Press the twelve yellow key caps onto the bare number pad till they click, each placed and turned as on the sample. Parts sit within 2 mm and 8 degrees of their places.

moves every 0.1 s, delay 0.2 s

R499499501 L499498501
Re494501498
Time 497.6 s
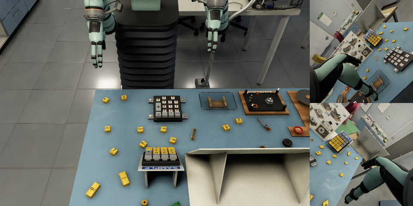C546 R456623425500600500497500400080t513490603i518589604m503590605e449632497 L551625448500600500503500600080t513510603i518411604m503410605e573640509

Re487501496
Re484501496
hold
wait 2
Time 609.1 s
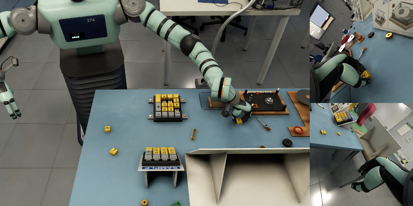C546 R380659395503600497552496415032t513517605i518562605m503562606e301624451 L584687408504600501401504489019t513478605i518447606m503447606e539647478

L499493501t501488497i499508498m500504499
L499489502499501500500m500505499
L498486502499506500500
L497484502500511500500
L494481504500518500500
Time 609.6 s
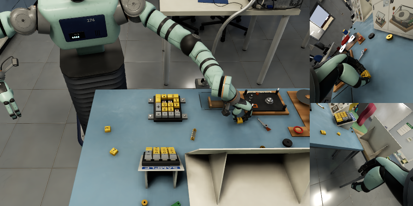C546 R380659395503600497552496415032t513517605i518562605m503562606e301624451 L584685408504600500401504490016t513476604i518447605m503446605e539646479

L488480505500525500500
L483482507500529500500
L479485509500532501500e516491533
L477488510500533501500
L476492510500533501500
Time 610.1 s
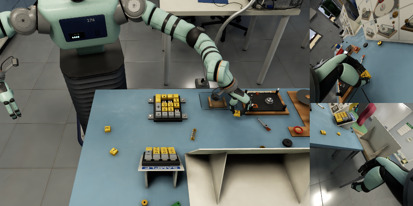C546 R380659395503600497552496415032t513517605i518562605m503562606e301624451 L579676410505600498404505528016t513476604i517447606m503447605e547645492

L475495509500533501500
L474496509500534501500
L474497510500534501500
L475498510500533501500
L475499510500533501500
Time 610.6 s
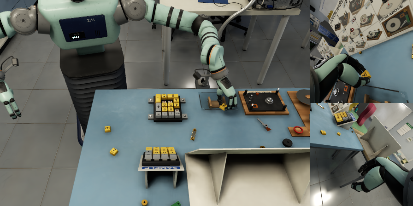C546 R380659395503600497552496415032t513517605i518562605m503562606e301624451 L566673415503600496440505580016t513476604i517447606m503447605e553640509

L474499510500533501500
L474498510500534501500
L475498509500534501500e498511501
L475499509500533501500e497514496
L475499509501533501500e497512493
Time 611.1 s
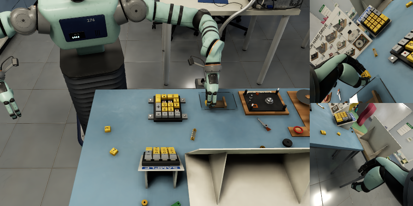C546 R380659395503600497552496415032t513517605i518562605m503562606e301624451 L551673420501600496500504600016t513476604i517447606m503447605e554639518

L475499510501534500500
L474499510500534500500
L474499509500533501500
L474499509501533501500
L474500509501534501500
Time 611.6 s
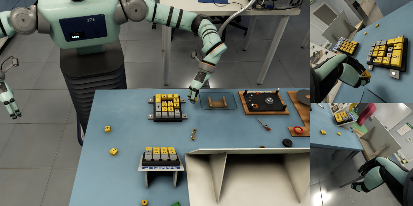C546 R380659395503600497552496415032t513517605i518562605m503562606e301624451 L538673425499600496560504580016t513476604i517447606m503447605e553644515

L474501509500533501500
L475502509500531500500
L476504509501529500500
L479507508501524501500
L484509506500518501500
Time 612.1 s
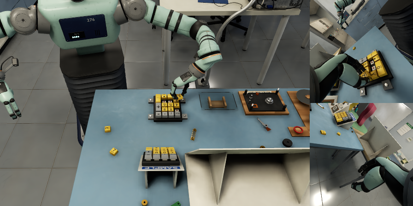C546 R380659395502600497552496415032t513517605i518562605m503562606e301624451 L524674430497600498595504530016t513476604i517447606m503447605e551646506

L491508504500511500500
L496505502500506500500
L499502501
hold
hold
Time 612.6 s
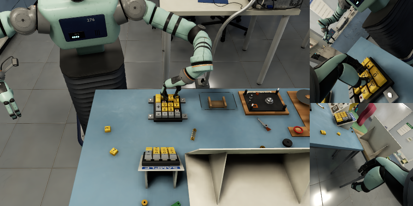C546 R380659395503600497552496415032t513517605i518562605m503562606e301624451 L517679433496600499600504500016t513476604i517447606m503447605e549649501

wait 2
L499501501
L499503500500499500500
L500502500
L500500501
Lt500489497
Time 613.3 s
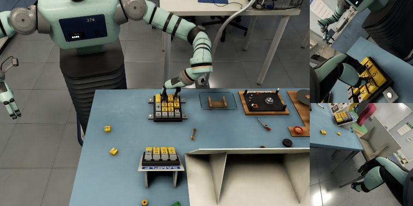C546 R380659395503600497552496415032t513517605i518562605m503562606e301624451 L517680432496600500600504501016t513476604i517447606m503447605e548650501

hold
hold
Lt500494499i500504499m500502499
L500499501t501500500i500501500m500501500
Lt500501500i500499500m500499500
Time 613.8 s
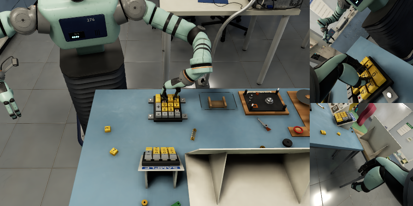C546 R380659395503600497552496415032t513517605i518562605m503562606e301624451 L517680432496600500600504501016t512476604i517447606m503447606e548650501

Lt500502500i500498500m500498500
Lt500502500i500498500m500497500
Lt500503500i500497500m500497500
Lt500508500i500493500m500493500
Lt500509500
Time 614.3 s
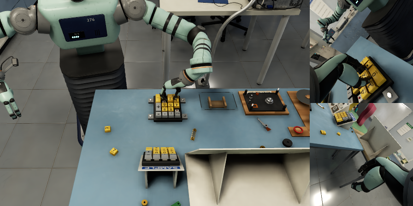C546 R380659395503600497552496415032t513517605i518562605m503562606e301624451 L517680432496600500600504501020t512477604i517444606m503444606e548650501

Lt500509500m500496500
Lt500507500
Li500500499
hold
L499498501
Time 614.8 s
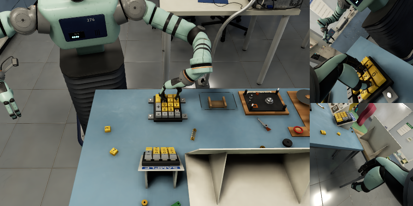C546 R380659395503600497552496415032t513517605i518562605m503562606e301624451 L517680432496600500600504501035t512486604i517438606m503438606e548650501

L496496501t501501500
L492494500500500501500t501498500
L487494499500500504500t500496500
L487495499500500505500t500496500
Lt500497500
L498498501t500498500
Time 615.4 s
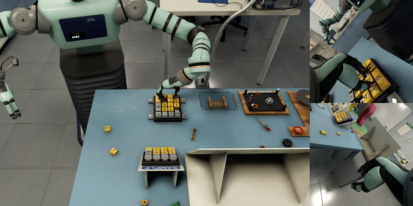C546 R380659395503600497552496415032t513517605i518562605m503562606e301624451 L513679432493600500600507501035t513486604i517438605m503438606e548650500

hold
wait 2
L500501501
L500504501
L500505501
L500504501
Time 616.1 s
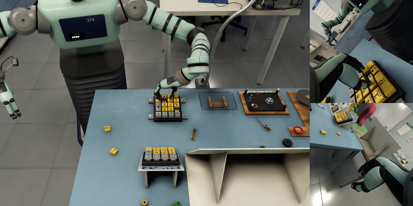C546 R380659395503600497552496415032t513517605i518562605m503562606e301624451 L511679432491600500600509501032t513483604i517438605m503438606e548651500

hold
hold
hold
L500496501
L498490500
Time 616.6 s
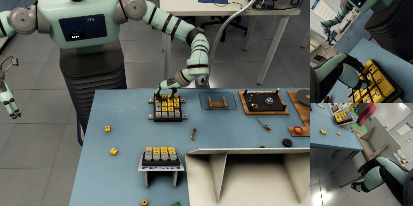C546 R380659395503600497552496415032t513517605i518562605m503562606e301624451 L511680432491600500600509501032t513483604i517438605m503438606e548651500

L492484496500499500500e498498491
L484483492
L472487486500498499500
L463491481500497499500
L459495477499497500500
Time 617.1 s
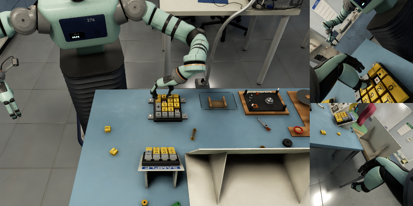C546 R380659395503600497552496415032t513517605i518562605m503562606e301624451 L506674429492600500600508502032t513483604i517438605m503438606e547650496

L457497476499498500500
L456498476499497499500
L456498476499497499500
L456498475499497499500
L456500475e469506468
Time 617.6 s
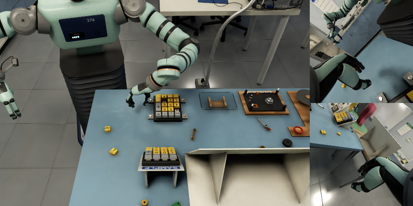C546 R380659395502600497552496415032t513517605i518562605m503562606e301624451 L483673416494600500600506507032t513483604i517438605m503438606e538652480

L457504476499497500500e467507471
L459509477499497499500e467507475
L467515483499497499500
L477520489
L489519494499498500500
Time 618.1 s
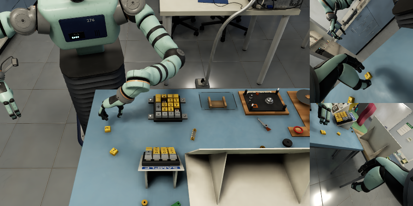C546 R380659395503600497552496415032t513517605i518562605m503562606e301624451 L459676402496600500599504512032t513483604i517438605m503438606e521654464

L497514498
L500506501
hold
hold
L500499501
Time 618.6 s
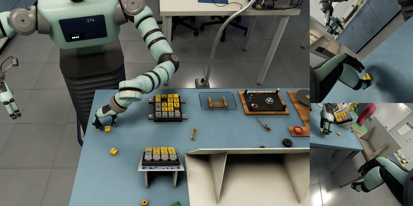C546 R380659395503600497552496415032t513517605i518562605m503562606e301624451 L455684400496600499599504514032t513483604i517438605m503438606e515659462

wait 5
L502498501
hold
hold
hold
L502500500500501500500
